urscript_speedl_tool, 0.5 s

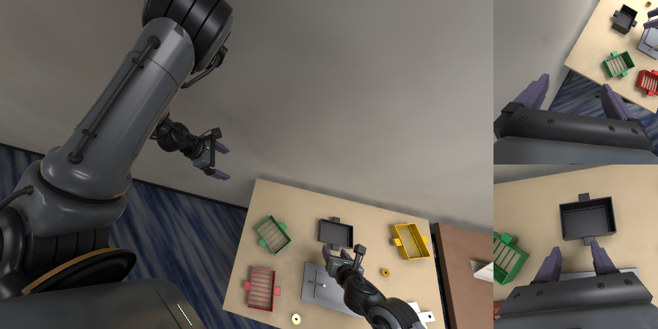R 316 772 37, 12 84 52, 98 -2 -20, 54. L -77 606 313, 58 81 4, 7 0 -100, 94. Base. Head 46 63. Camera 872, 0 89 45, 100 0 0

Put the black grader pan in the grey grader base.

speedl(in_tool([-0.032, 0.055, 0.031, -0.01, 0.17, 0.08]), a=5) # right
rq_move(109) # right
speedl(in_tool([0.000, 0.000, 0.000, 0.00, 0.00, 0.00]), a=5) # left
rq_move(0) # left
set_base([0.000, 0.000, 0.000])
set_head([0.00, 0.00])
